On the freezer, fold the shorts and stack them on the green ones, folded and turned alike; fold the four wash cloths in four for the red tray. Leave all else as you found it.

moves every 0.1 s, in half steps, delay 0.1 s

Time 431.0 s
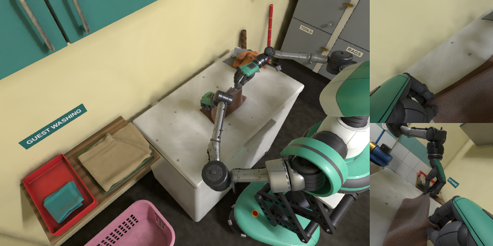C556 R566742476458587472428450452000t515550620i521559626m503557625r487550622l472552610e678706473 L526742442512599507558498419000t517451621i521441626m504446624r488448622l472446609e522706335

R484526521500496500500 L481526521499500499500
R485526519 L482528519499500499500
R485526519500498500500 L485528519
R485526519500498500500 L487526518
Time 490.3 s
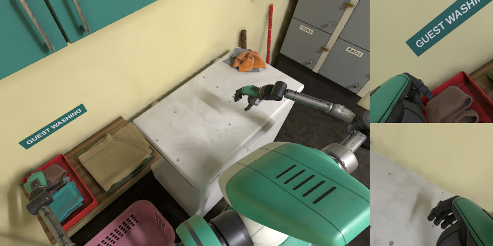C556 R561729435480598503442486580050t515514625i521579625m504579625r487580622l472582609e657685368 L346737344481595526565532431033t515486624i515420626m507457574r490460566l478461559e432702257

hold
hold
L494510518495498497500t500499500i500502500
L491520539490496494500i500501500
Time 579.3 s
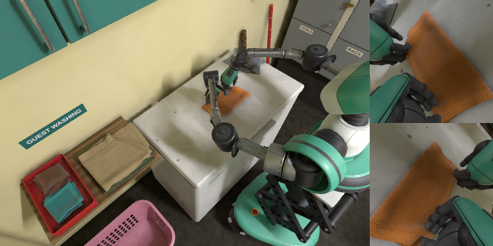C556 R559754489525592532425539446015t515530625i521560625m504561625r487560622l473563609e643690467 L523754459463591482438461432014t515468625i521439625m504439625r487440622l472438609e533702371

R507496504t500496500i500507501m500506500r500507500l500507500 L497496495503500497500t500505499i500494500m500494500r500493500l500493500
R507496504497500503500t500501500i500502500m500501500r500502500l500501500 L492496494503500497500t500500499i500499500m500499500r500499500l500499500
R507494504496498505500t500495500i500506500m500506500r500506500l500506500 L492494494504500495500t500505500i500495500m500495500r500495500l500494500
R509494505496498505500t500499500i500502500m500502500r500501500l500500499 L492492491504502495500t500501500i500498500m500498500r500498500l500499500
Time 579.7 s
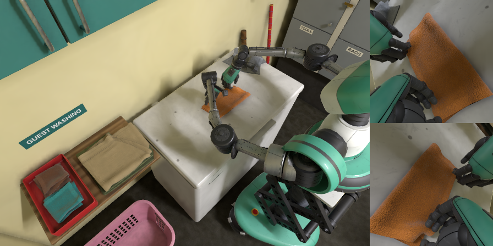C556 R560753490522593530424535445021t515529625i521565625m504565625r487566622l473568610e645690468 L522753458465592484437464431021t515471624i521435625m504435625r487435622l472433609e531703369

R513490506494500508500t500494500i500505500m500506500r500505500l500505500 L486488486505500491500t500507500i500494500m500494500r500493500l500493500
R516484506491498514500t500499500i500501500m500502500r500501500l500501500 L477480481509498486500t500501500i500498500m500498500r500498500l500499500
R519482508489498517500t500495500i500505500m500505500r500505500l500506500 L469472474513498482500t500506500i500495500m500495500r500495500l500494500
R520482507486498520500t500499500i500502500m500501500r500501500l500501500 L462468468514498480500t500501500i500499500m500499500r500499500l501499500
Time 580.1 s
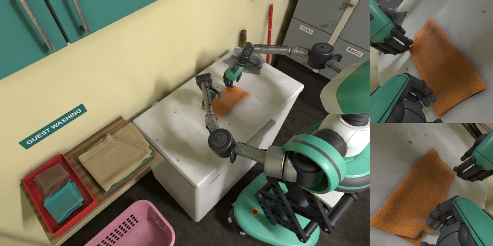C556 R563750491513596524422525443030t515525625i521569625m504570625r487570622l473572609e653691471 L518750455474596490434475429030t515475624i521430625m504430625r487430622l472428609e528703363

R519486505486498520500t500494500i500505500m500505500r500506500l500506500 L460470464513498482500t500507500i500494500m500494500r500494500l501494500
R517492504489498517500t500499500i499500500m500500499r500500499l500501500 L461472462511498483500t500501500i500499500m500499500r500499500l500499500
R517496501490498515500t500494500i500505500m500505500r500505500l500505500 L464476459507496485500t500506500i500494500m500494500r500494500l500494500
R517496499491498514500t501499500i500501500m500501500r501500500l500500499e535506505 L463476454506496487500t500501500i500499500m500499500r500499500l500499500
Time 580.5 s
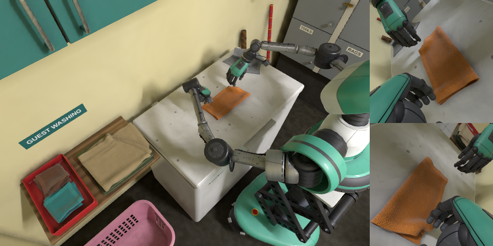C556 R567749492500599516421510440037t514521625i521573625m504573625r487573621l472576609e662694473 L510744447486599498433489426039t515480624i521426625m504426625r487425622l472424609e524704354

R517496496491498514500t501494500i500506500m500506500r500506500l500505500e532506506 L463474451507496488500t500506500i500494500m500494500r500494500l500494500
R518496494491498514500t500499500i500501500m500501500r500501500l500501500e533508504 L464474446507494488500t501501500i500499500m500499500r501500500l500499500
R518498491491498511500t500495500i500505500m500505500r500505500l500505500 L464478444506494490500t501505500i500495500m500495500r500495500l500495500
R516496490492498509500t500499500i500501500m500500501r500501500l500501500 L462476439508496491500t500501500i500499500m500499500r500500499l500500499
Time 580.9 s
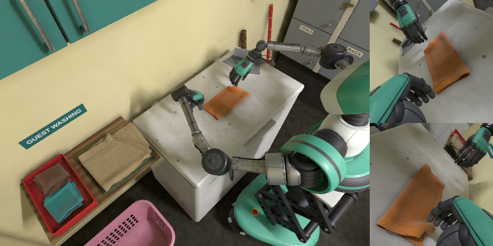C556 R570748491490599510421498438045t515517625i521577625m504577625r487577622l472579609e669695474 L503738436494600504435499424047t515484624i521422625m504422625r488422622l472419609e522704343

R516500487492498509500t500496500i500504500m500504500r500504500l500504500 L463480435505496491500t500504500i500496500m500496500r500496500l500496500e489490444
R514498486494498508500 L462478434502494494500t500503500m500498500
R512500489496500505500i500502500 L473484451503494497500i500498500
L490492478501498498500
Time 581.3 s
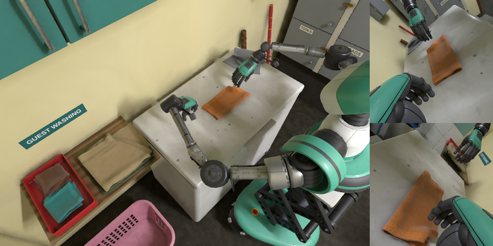C556 R573748488485599506422492438053t515513625i521581625m504581625r487581622l472583609e674697474 L496734423499600508438505421054t515488624i521418625m504418625r488418622l472415609e520702332

hold
hold
hold
hold
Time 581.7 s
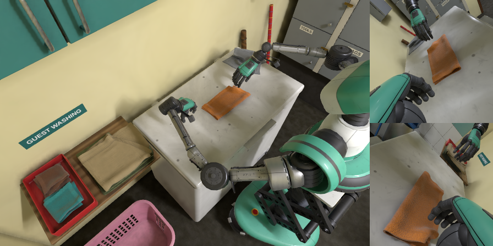C556 R573748488485599505422491438053t515513625i521581625m504581625r487581622l472583609e675697474 L495734423499600507438505421055t515488624i521418625m504418625r488418622l472415609e520702332

R499520492500498500500
R497540487
R497548487
R496542492
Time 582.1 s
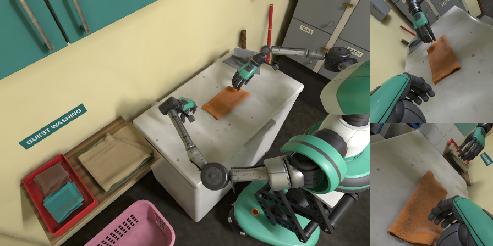C556 R572754486485599505423491437053t515513625i521581625m504581625r487581622l472583609e674700473 L495734422499600507438505421055t515488624i521418625m504418625r488418622l472415609e520702332

R498536493
R498530496
R500524497
R500518500t500502500i500498500m500497500r500498500l500498500
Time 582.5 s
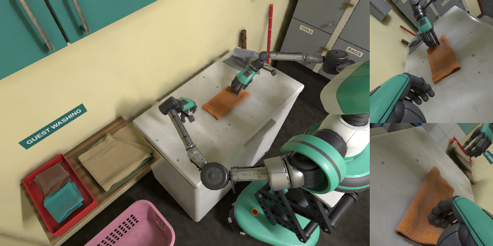C556 R572761485485599505423491437053t515513625i521581625m504581625r487581622l472583609e673704473 L495734422499600507438505421055t515488624i521418625m504418625r488418622l472415609e520702332

Rt500508499i500496500m500498500r500494500l500494500e500498500
R502504501t500503500i500498500r500498500l500498500
Rt500505500i500497500m500498500r500495500l500496500
R502504501499500502500t501516497i500490498m500494499r500496500l500496500
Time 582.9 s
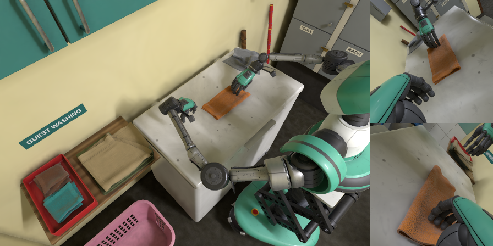C556 R572762485485599505423491437047t515518624i521579626m504579625r487577622l472579609e673703473 L496734422499600507438505421055t515488624i521418625m504418625r488418622l472415609e520702332

Rt502529492i499483497m500490498
R503504500499500502500t505541484i499475494m500486497r500496500l500496500
R503502500499498502500t504531485i500478494m500487497r500494500l500494500
R503502500499498502500t502517492m500490498r500492500l500492500
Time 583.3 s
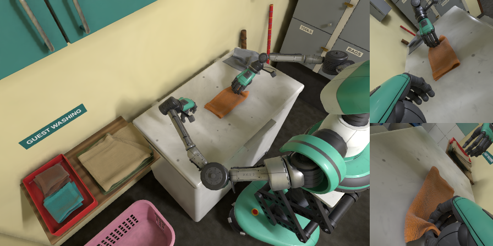C556 R572762485483598504423489437003t517547617i521565623m504565623r487571622l472573609e674704473 L495734422499600507438505421055t515488624i521418625m504418625r488418622l472415609e520702332

R503502500499500502500t501510496i500485496m501494499r500492500l500492500
R503502500499500502500t500505499i499487497m500496500r500494500l500494500
Rt499501501i499489498m500498501r500496500l500496500
R502502501499500502500t500503500i499488497m500497500r500496500l500497500
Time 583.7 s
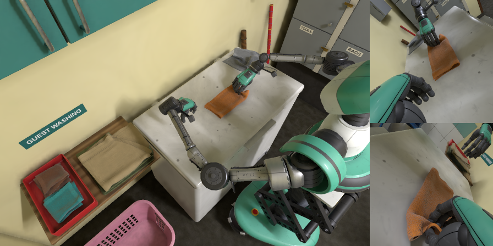C556 R572762485481598503423488437001t517547618i521564625m504562623r487563622l472564609e674704472 L496734422499600507438505421055t515488624i521418625m504418625r488418622l472415609e520702332

Rm500497500l500497500
R502504501499500502500t500507498i500487496m500496499r500497500l500497500
Rt501511496i500484495m500494498
R502504501499500502500t501515493i500482494m501493498
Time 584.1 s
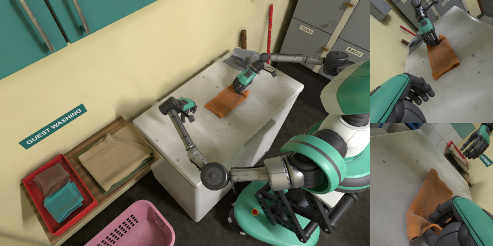C556 R572762485480598502423486437000t518547619i521564625m504561624r487559622l472561609e674705472 L496734422499600507438505421055t515488624i521418625m504418625r488418622l472415609e520702332

Rt502522487i499477491m501491496r500499500l500499500
R501506498497498500500t502524486i499475490m501490496r500498500l500498500
R501506498m500490496
Rt502524486i497475490r500498500
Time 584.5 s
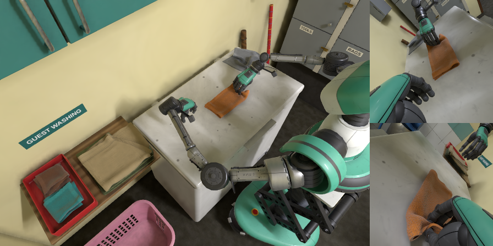C556 R572762485479598501424484437000t518548619i525562625m505559624r487558622l472559609e674705472 L496734422499600507438505421055t515488624i521418625m504418625r488418622l472415609e520702332

Rt502525485m500490496r500498500l500498500
Rm500490496r500498500
Rt503525485i494476490l500498500
Ri494475490m501489496r500499500
Rt503525484r500499500l500499500
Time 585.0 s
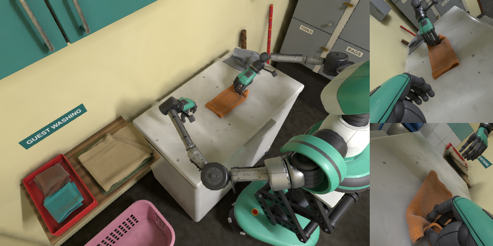C556 R572762485479598501424484437000t517549619i525562626m504558624r487555622l472557609e674705472 L496734422499600507438505421055t515488624i521418625m504418625r488418622l472415609e520702332

Rt504526484i495474489m501489495r500498500l500498500
Rt504527484m501489495
Ri496473489
Rt505527483i497472488m501488495
Rr500499500l500499500
Rt504528482
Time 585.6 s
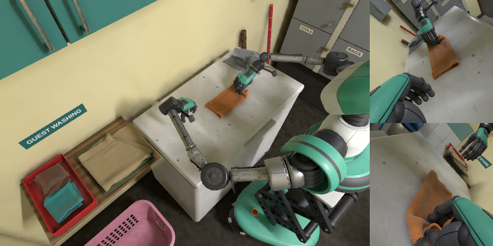C556 R572762485479598501424484437000t516549620i524562626m504558625r487553622l472554609e674705472 L496734422499600507438505421055t515488624i521418625m504418625r488418622l472415609e520702332

hold
R498500499501500498500m501487494
R494488495504502495500
R489476491505502494500r500499500
R488466490505500494500m500487494
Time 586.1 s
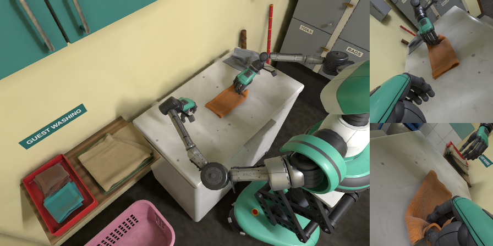C556 R571760484481598503423487437000t517548620i524562626m505558625r487552622l472554609e674704473 L495734423499600507438505421055t515488624i521418625m504418625r488418622l472415609e520702332

R489466491505500494500
R489466491505502494500
R492474494504502495500i496472488l500499500
hold
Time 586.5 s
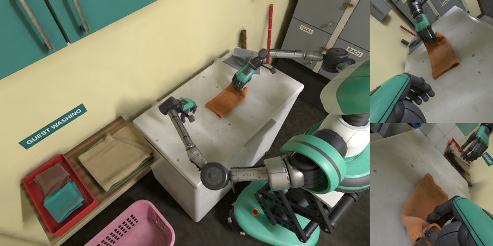C556 R569753483485599506422492437000t516548620i524562626m504557625r487552622l472554609e672701473 L495734422499600507438505421055t515488624i521418625m504418625r488418622l472415609e520702332

Rt505529482
R500498500i498471487
Rr500499500e499492502
Rm501487494
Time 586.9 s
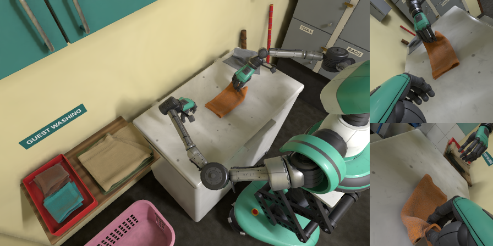C556 R569753483486599506422493437000t515548620i522562627m503557625r487551622l472553609e672699474 L495734423499600507438505421055t515488624i521418625m504418625r488418622l472415609e520702332

Rt506530481 L500500500
Ri498470487m502487494
R501500498l501499500
R500498497501500498500
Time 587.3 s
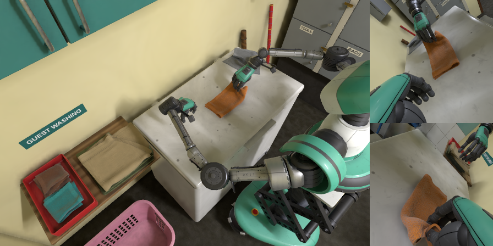C556 R569753482486599506422493437000t515548620i522562627m503557626r487551622l472553609e672699474 L495734423499600507438505421055t515488624i521418625m504418625r488418622l472415609e520702332

R491484492504500495500m501486493r500499499
R483468486505500494500
R479462482506502492500
R478466479506502492500
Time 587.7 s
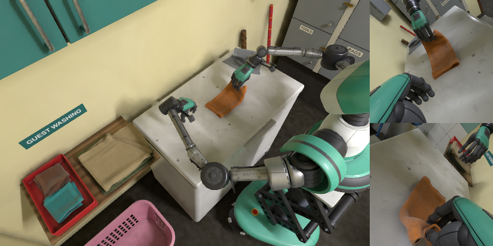C556 R566747480490599510422498438000t515548621i522562627m502556625r487550621l473552609e669695474 L495734423499600507438505421055t515488624i521418625m504418625r488418622l472415609e520702332

R477470478508502491500t506531480i498469486
R475472479508502491500
R474478478508502491500
R474482478508502491500
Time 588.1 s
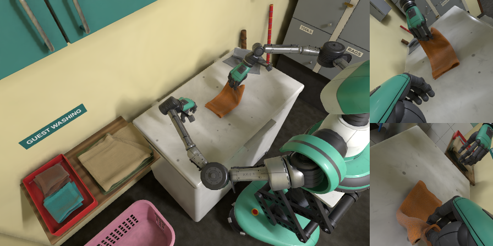C556 R561742476497599515421507439000t515548621i521562627m501556625r487550621l473552609e662691474 L495734423499600507438505421055t515488624i521418625m504418625r488418622l472415609e520702332

R474486478508502491500l500499500
R472492477508502491500e461478491
R471496476508502491500
R471500473508502491500
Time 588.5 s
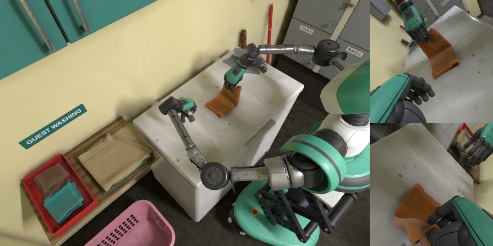C556 R555740471504598520421516441000t515548621i521562627m501556625r487550621l473551609e653687472 L495734423499600507438505421055t515488624i521418625m504418625r488418622l472415609e520702332

R469504471509502489500
R466504472511502491500
R466506472511502491500
R469508471509502489500
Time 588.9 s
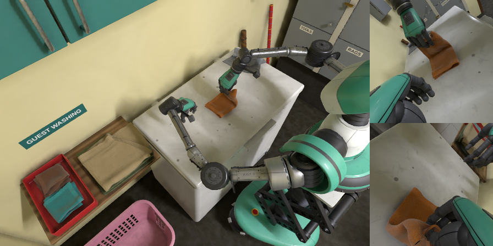C556 R549741465512596527422526443000t515548621i521561627m502556625r487550621l473551609e643685467 L495734423499600507438505421055t515488624i521418625m504418625r488418622l472415609e520702332

R469510471509502489500
R469510474509500489500
R471514476509500489500
R472516477508502491500e455494467
